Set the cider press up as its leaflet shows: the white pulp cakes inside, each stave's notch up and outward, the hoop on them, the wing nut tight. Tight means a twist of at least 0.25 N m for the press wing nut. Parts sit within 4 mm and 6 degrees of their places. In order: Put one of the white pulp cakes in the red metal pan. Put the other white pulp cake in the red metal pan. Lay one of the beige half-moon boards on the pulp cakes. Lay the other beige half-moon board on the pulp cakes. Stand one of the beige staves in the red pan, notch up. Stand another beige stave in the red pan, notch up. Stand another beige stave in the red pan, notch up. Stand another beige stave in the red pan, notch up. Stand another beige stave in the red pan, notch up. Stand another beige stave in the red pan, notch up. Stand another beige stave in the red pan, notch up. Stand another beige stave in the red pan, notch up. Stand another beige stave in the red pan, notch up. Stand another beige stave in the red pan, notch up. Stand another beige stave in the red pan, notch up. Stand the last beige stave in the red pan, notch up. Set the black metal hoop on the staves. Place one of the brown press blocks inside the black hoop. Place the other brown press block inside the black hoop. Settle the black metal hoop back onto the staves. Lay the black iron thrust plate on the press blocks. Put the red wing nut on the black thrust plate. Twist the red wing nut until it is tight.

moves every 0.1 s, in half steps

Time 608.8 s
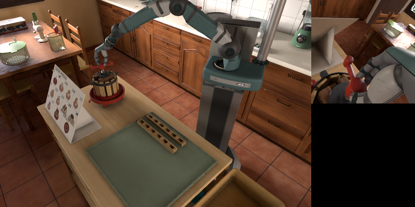C539 R416655542491598482411500545025t515526624i522567626m504565625e529569525

R502510502
hold
hold
hold
R500498500500502500500t504524492i498482494
R500500500496506499500
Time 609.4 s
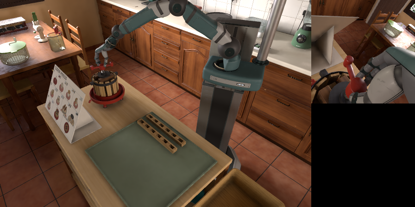C539 R417656542490598481411500546025t515526624i522567626m504565625e528570525

R500502500492508498500
R500504498494508499500
R500504498496504499500
R500504500498502500500
R500504500
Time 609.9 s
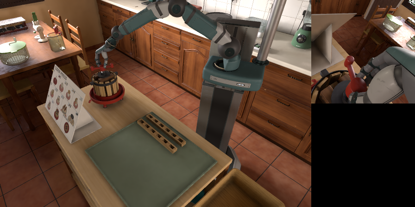C539 R417658542490597478414503551025t515526624i521567626m504564625e527571525

R500504500
R500504500
R500508500
R500498500
hold
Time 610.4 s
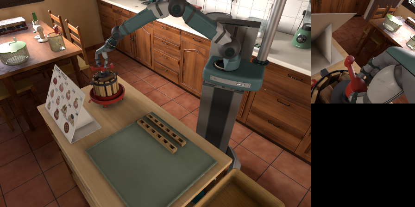C539 R417658542490597478414503550025t515525624i521567626m504564625e527571525

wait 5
R500496500
R500492500
hold
Rt502524492m501494498
hold
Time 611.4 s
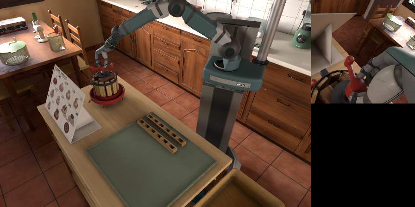C539 R417658542491597478414503550025t515526624i521567626m504564625e528571525

hold
R502500500
hold
hold
hold
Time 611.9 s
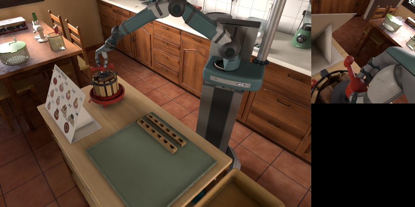C539 R417657542490597478414503550025t515526624i521567626m504565625e528570525

R502500500t502522494i499484495m501494498
Rt501510498i499493498m500497499
Rt500499500i500501500m500501500
Rt500498500i500503500m500503500
Rt500496500i500504500m500505500
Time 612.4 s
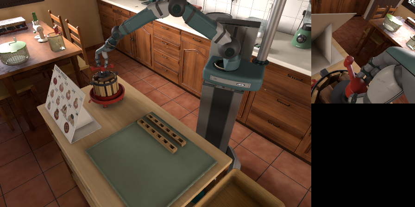C539 R417657542490597478414503551030t515523624i521570626m504567625e528570525

Rt500488500i500512500m500514500
Rt500477499i500522499m500520500
Rt500481499m500518500
Rt500489500i500511500m500513500
Ri500503500
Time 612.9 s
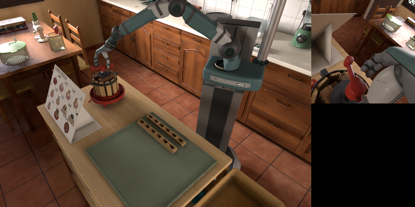C539 R417657542490597478414503550075t515502624i521592625m504590625e528570525

hold
R498490500
R498474500
R500464498
R500466498
